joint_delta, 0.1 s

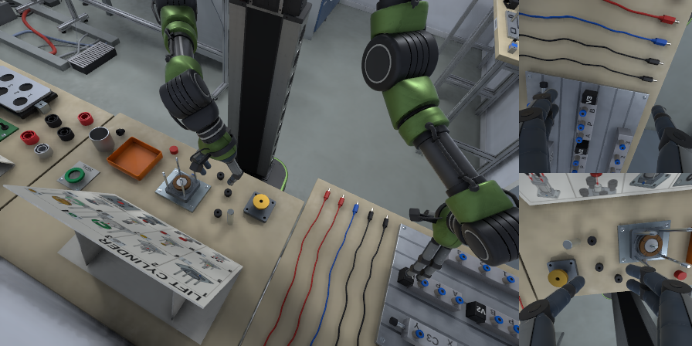R joints -33 8 86 31 -70 125, 454 84 133, 0 -2 -100, -11 -99 2, 57, tips 0 -38 146, 12 36 146, -12 37 147. L joints 41 32 51 -27 -113 -45, 442 593 139, 0 0 -100, -100 0 0, 126, tips 0 75 145, 12 -74 147, -12 -74 147. Torso joints 845. Base. Camera 807 267 726, -56 -12 -82, -35 93 10

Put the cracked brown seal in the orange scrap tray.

R587466552524435435501t500500500i500500500m500500500 B500500500
